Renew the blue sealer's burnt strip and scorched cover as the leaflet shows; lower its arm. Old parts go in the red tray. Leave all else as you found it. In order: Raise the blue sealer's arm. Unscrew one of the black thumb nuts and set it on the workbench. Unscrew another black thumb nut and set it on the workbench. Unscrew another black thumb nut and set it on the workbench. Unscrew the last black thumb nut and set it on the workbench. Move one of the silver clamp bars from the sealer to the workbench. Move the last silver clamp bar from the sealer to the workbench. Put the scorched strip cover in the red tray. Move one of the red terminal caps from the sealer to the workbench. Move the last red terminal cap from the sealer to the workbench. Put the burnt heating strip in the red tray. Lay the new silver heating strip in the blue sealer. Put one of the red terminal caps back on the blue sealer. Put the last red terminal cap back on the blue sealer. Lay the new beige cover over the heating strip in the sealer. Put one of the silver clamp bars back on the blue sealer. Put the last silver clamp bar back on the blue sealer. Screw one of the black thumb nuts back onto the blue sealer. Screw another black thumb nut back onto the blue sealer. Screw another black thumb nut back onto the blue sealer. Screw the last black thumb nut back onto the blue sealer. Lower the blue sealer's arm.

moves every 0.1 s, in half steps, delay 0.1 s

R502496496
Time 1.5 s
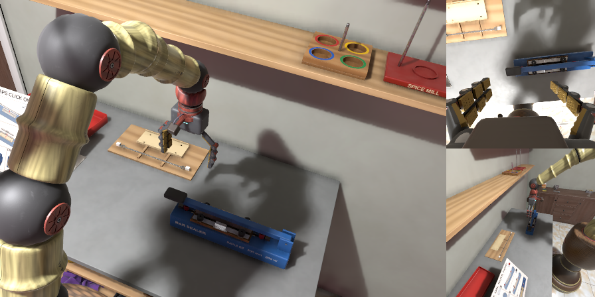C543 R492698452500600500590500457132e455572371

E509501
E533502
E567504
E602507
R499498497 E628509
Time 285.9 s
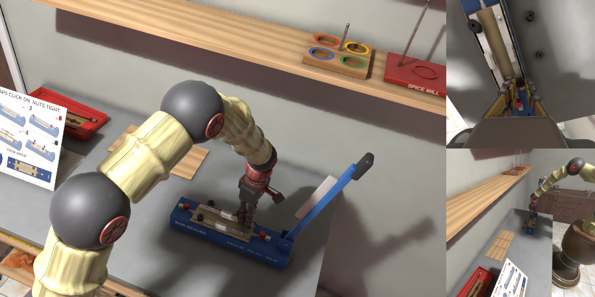C543 R542746437500600500567499574019e494601380

R498494500500628500500
R498494500500628500500
R498494500502628500500
R500494502502630500500
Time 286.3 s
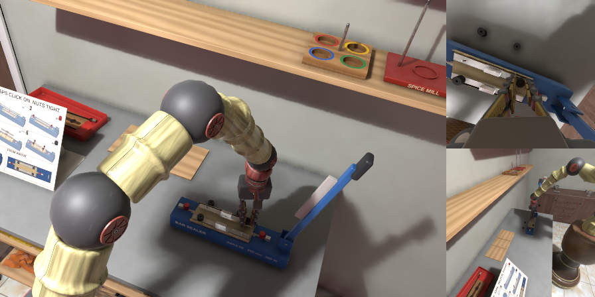C543 R542746436500600499599500483019e494601380

R500496502502630500500
R500496502502630500500
R500494502500628500500
R500494502500628500500
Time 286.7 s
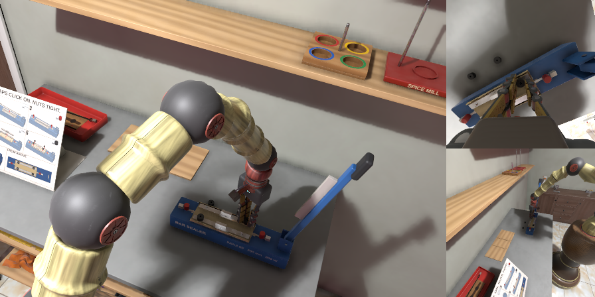C543 R542746437500600500558500418019e494602381

R500494500500628498500
R502494500501630498500
R502494500500630498500
R502494500500630498500
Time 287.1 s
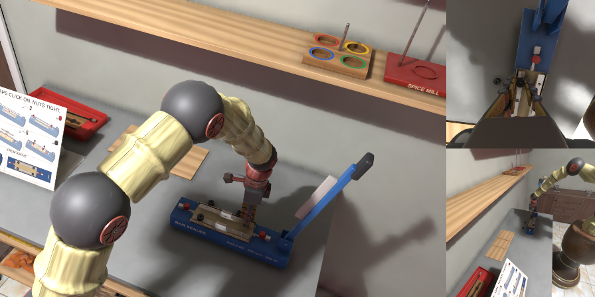C543 R542746437499600500463500407019e494602380

R502494500500630498500
R502494500500630498500
R500494498500628498500
R500494498500620498500
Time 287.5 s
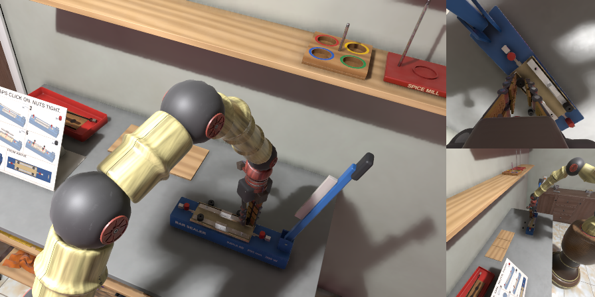C543 R542746437500600500409500459020e494602381

R500494498502604500500
R502492500502564500500
R502488500
R501488498500506498500
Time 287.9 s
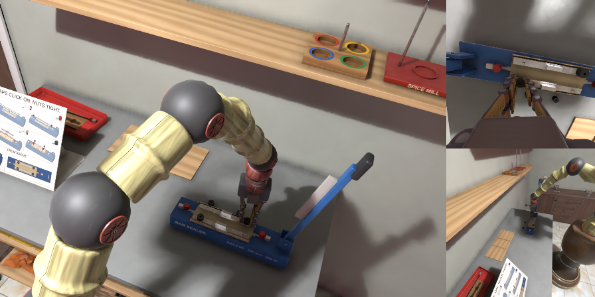C543 R542746437500600500401500516019e494601380

hold
hold
R500488498500502500511
hold
hold
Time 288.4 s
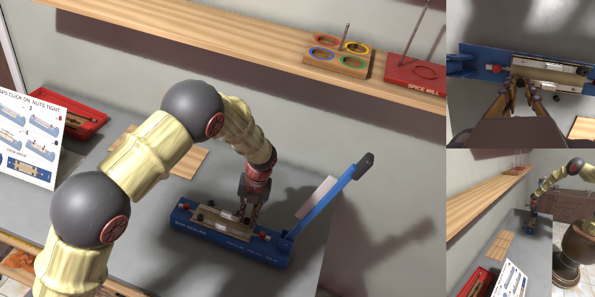C543 R542746437500600500402500518019e494601380

hold
hold
R500500498
hold
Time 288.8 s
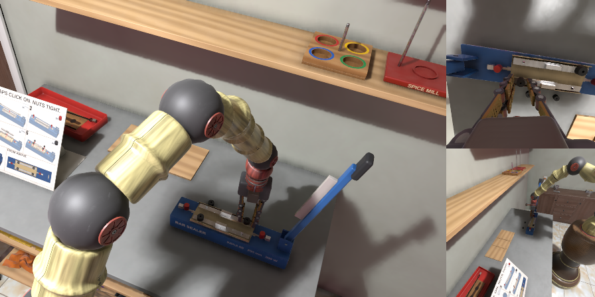C543 R542745437500600500402500518030e494601380

hold
hold
hold
R498496499
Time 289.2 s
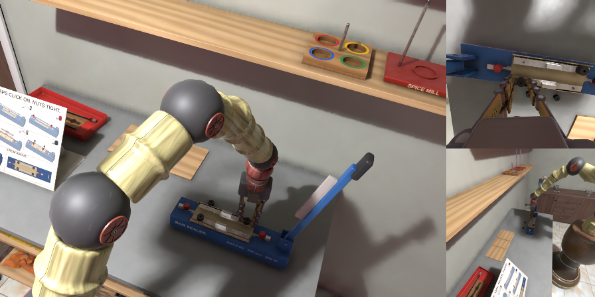C543 R542745437500600500402500518030e494601380

hold
R498496500
hold
R498496499
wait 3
R498480499
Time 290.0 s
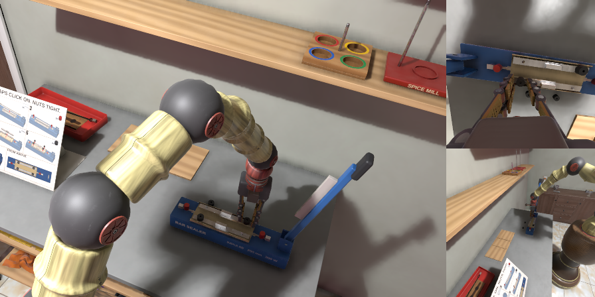C543 R542745437500600500402500518030e494601380

R498466500500496500503
R493462506502482500500
R484474510500464500500
R473486523500430500500
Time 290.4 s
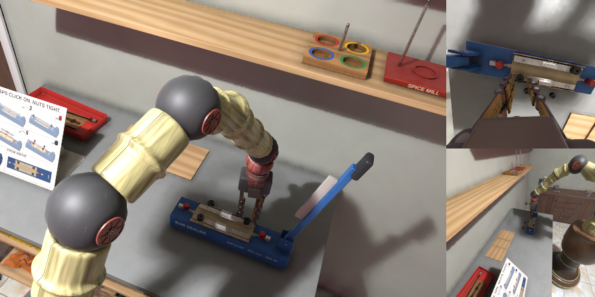C543 R541740438500600501401500510031e493598379

R466492537500402500500
R459498543500384500500
R457498543500380500500
R457498541500378500500
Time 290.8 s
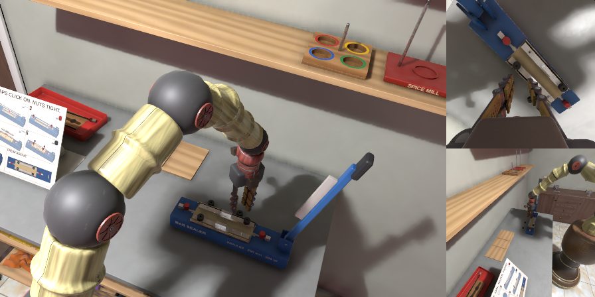C543 R534739445500600500416500446033e489598382

R458496541500380500500
R459496543500380500500
R459494543500378502500
R459496543500378502500
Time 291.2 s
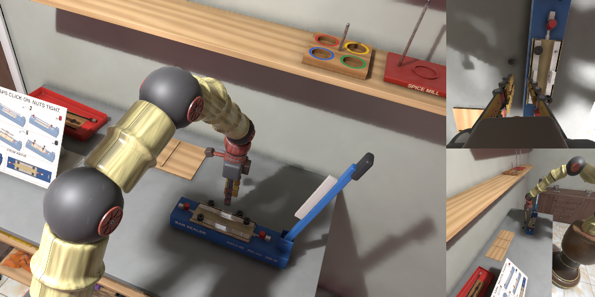C543 R526739454501600500484500401033e485600386

R459498543500380502500
R459504543502380501500
R460514540502382501500
R467544533500402500500
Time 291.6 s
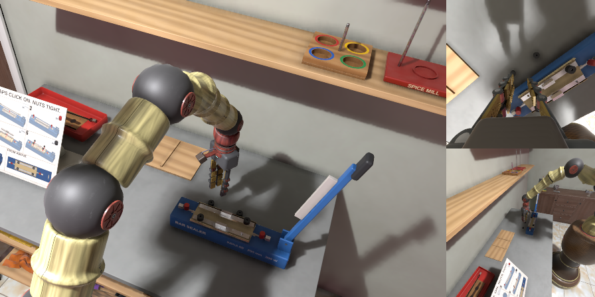C543 R517740464500600500570500429033e480603393

R475566525500426500500
R486568512500458500500
R497550503
R501522496
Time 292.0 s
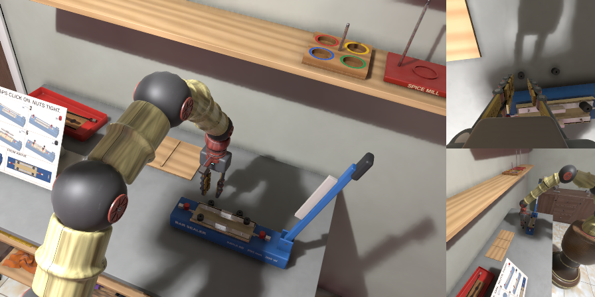C543 R513753469500600499591499458033e480611399

R501506494
hold
hold
hold
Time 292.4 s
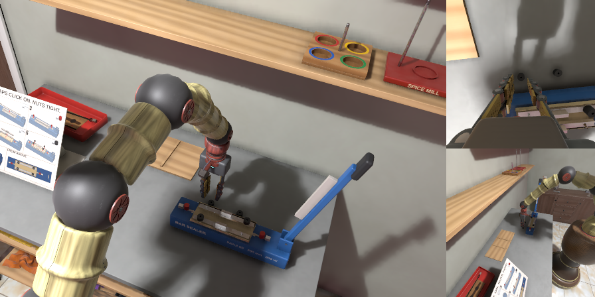C543 R513754468500600500590500457033e480612399

hold
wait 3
R503496495
hold
hold
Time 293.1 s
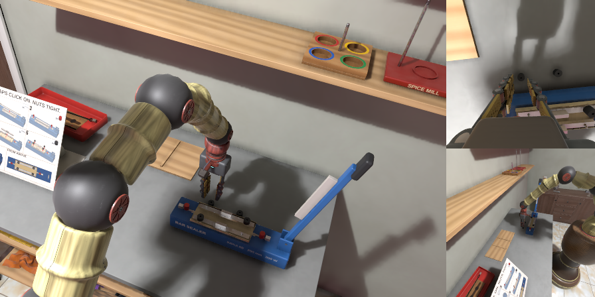C543 R514754468500600500590500457033e481612399

hold
R501508498
R503520497
R503534495
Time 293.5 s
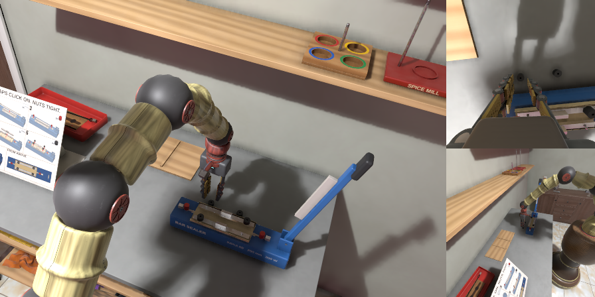C543 R514755468500600500590500457033e481612399

R503540497502500501476
R501538496
R501528498
R501512496
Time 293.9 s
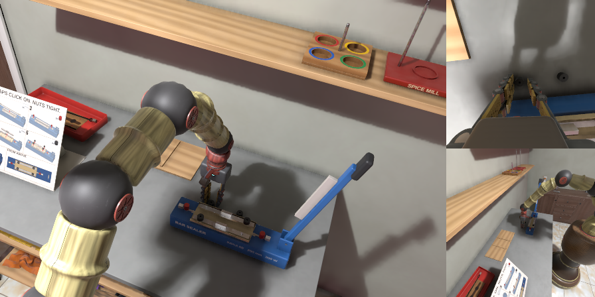C543 R514763468500600500590501457033e483617401

R499502496
hold
hold
hold
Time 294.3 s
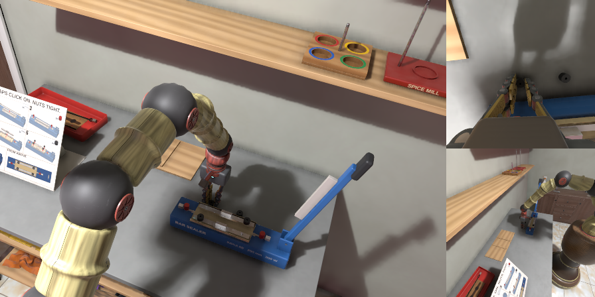C543 R514764467500600500590501457020e483618402

hold
hold
R501482498
R501462498
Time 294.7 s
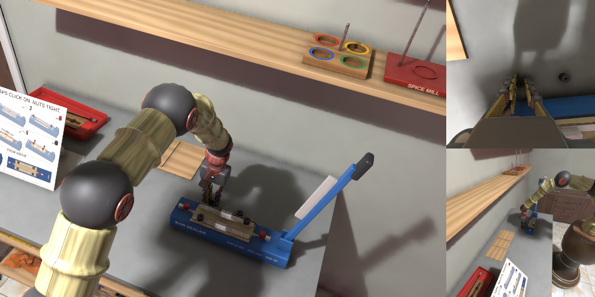C543 R514764467500600500590500457019e483618402

R501434498
R501414496500496500500
R501398494500476500500
R497398486498450500500
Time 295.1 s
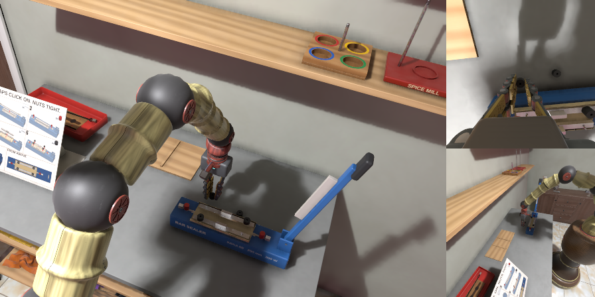C543 R514749467500600501593500463019e480608396

R495424479498420500500
R493456473498398500500
R495484470498386500500
R495494470500382500500
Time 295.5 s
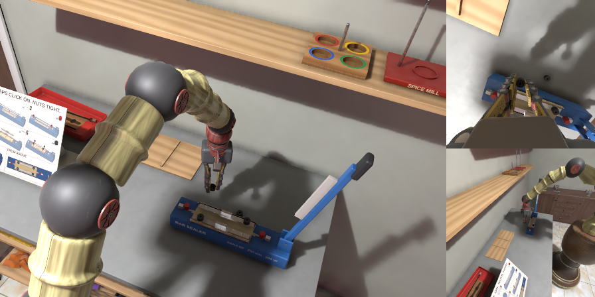C543 R513738463500600500597500526019e478600391

R495496470500382500500
R492498469500384500500
R492496469500384500500
R492498469500384500500
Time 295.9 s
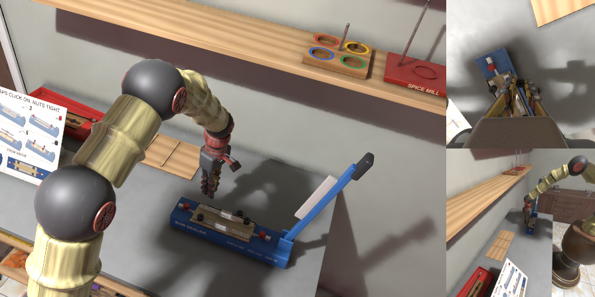C543 R511738457500600500548500588019e477597388

R493496471500384500500
R493496471500386500500
R495500470500392500500
R496506474500404500500
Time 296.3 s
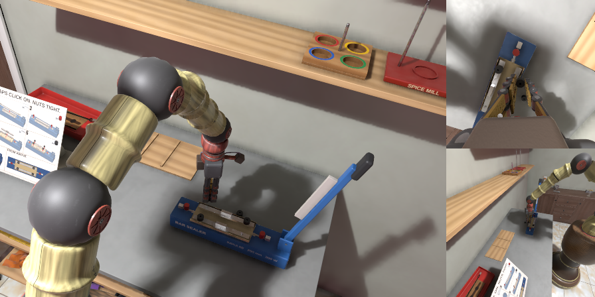C543 R510738452500600500472500596019e476595385

R498516482500436500500
R498522492500470500500
R499516496
hold
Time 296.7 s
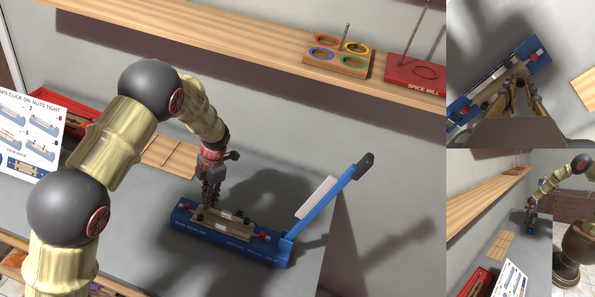C543 R510743450500600500445500584019e477597386

hold
hold
hold
hold
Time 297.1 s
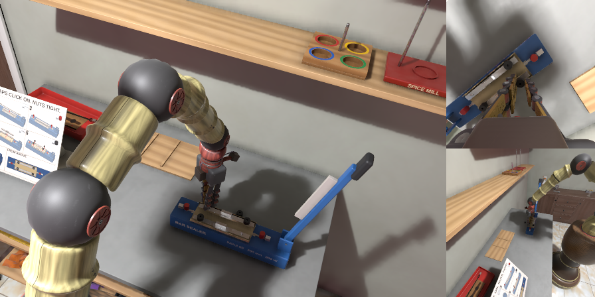C543 R509742450500600500446500584019e477596386

hold
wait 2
R499498496
R497500497
R497506497
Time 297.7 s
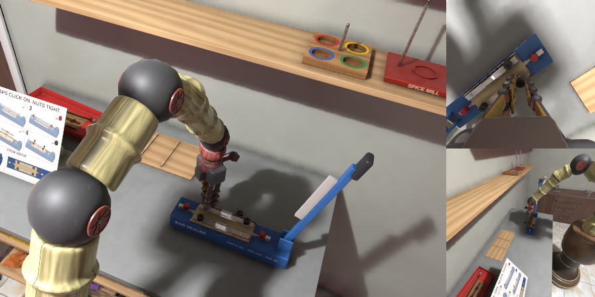C543 R509743450500600500446500584019e477596386

R500510498
R501512498
R501510498
hold
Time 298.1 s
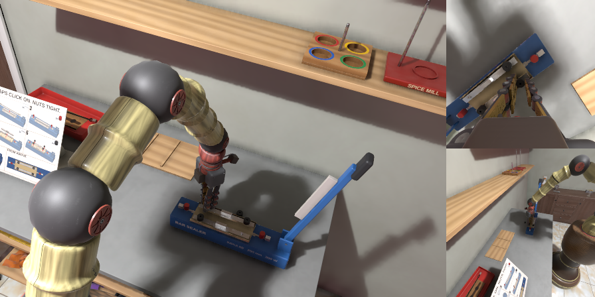C543 R509745450500600500446500584019e477598387

hold
R501500498500548500500
R501500498500598500500
R501500498500626500500
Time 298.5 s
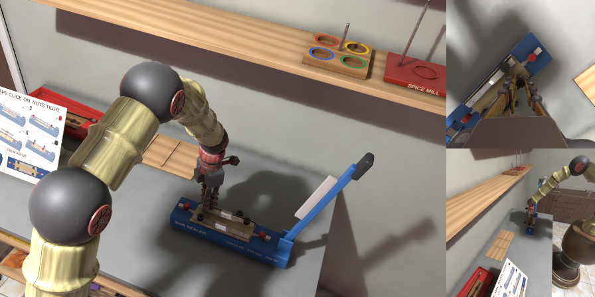C543 R509745450500600500463500593019e477598387

R501500496500630500500
R501500496500630500500
R501500496500630500500
R501500496500630500500
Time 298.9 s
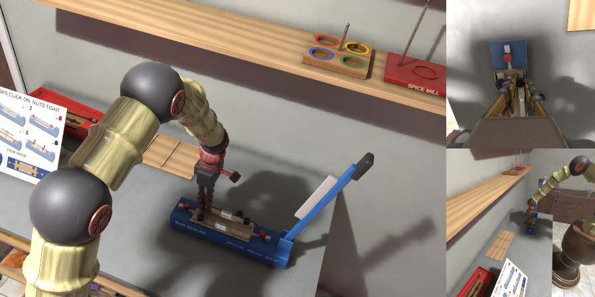C543 R509745450500600500548500587019e477598387

R499500496500630500500
R499500496500630500500
R500500498500630500500
R500500498500632500500
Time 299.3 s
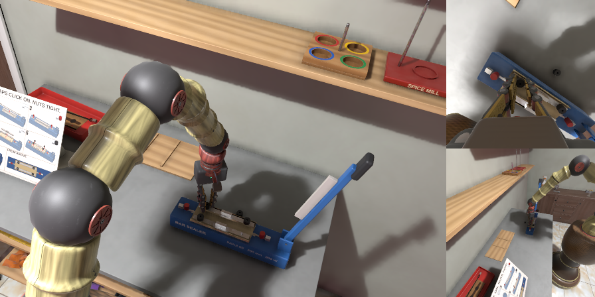C543 R509745450500600500598500517019e477598387

R500500498500632500500
R500500498500630500500
R500500498500630500500
R500500498500630500500
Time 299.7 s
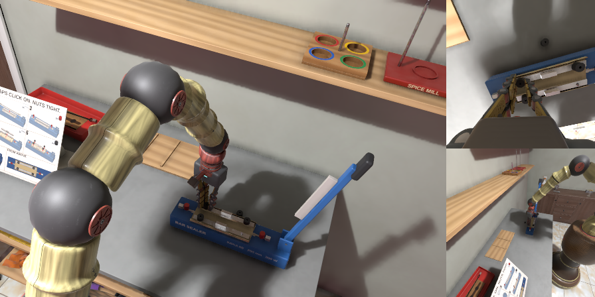C543 R509745449500600500575500434019e477598387

R500500498500630500500
R500500498500630500500
R500500498500630500500
R501500498500630500500
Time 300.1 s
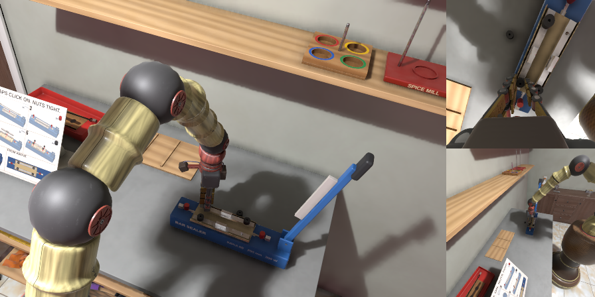C543 R509745449500600500496500400019e477598387

R501500498500630500500
R501500498500630500500
R501500498500628500510
R501500498500618500508
